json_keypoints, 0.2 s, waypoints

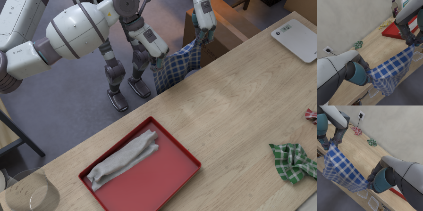R 532 -106 982, -1 0 -100, 98 18 -1, 0, tips 18 52 153, 30 62 155, 4 60 154. L 535 104 984, -1 -1 -100, -99 16 1, 0, tips 18 -54 153, 31 -63 155, 6 -64 156. Base. Camera 1067 -472 1790, -41 29 -87, 58 81 0
{"right": {"points": [533.7, -106.0, 1102.3, 522.2, -107.5, 982.4, 541.8, -103.8, 982.2], "thumb": [18.2, 52.0, 152.7], "index": [29.9, 62.0, 154.7], "middle": [3.7, 59.6, 153.8]}, "left": {"points": [536.6, 105.1, 1103.5, 525.1, 106.1, 983.7, 544.8, 102.8, 983.4], "thumb": [17.7, -53.7, 153.3], "index": [31.4, -63.5, 155.2], "middle": [5.8, -64.0, 156.0]}, "base": [0.0, 0.0, 0.000]}

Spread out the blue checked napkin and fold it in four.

{"right": {"points": [541.2, -105.6, 1047.3, 526.0, -106.8, 927.8, 545.6, -103.1, 927.0], "thumb": [25.9, 84.7, 137.4], "index": [28.3, 38.6, 143.0], "middle": [6.6, 49.7, 148.4]}, "left": {"points": [544.0, 104.8, 1048.2, 528.7, 105.8, 928.8, 548.4, 102.5, 927.9], "thumb": [25.6, -89.0, 136.8], "index": [28.0, -39.7, 143.8], "middle": [6.5, -49.8, 148.5]}, "base": [-0.1, 0.0, 0.000]}
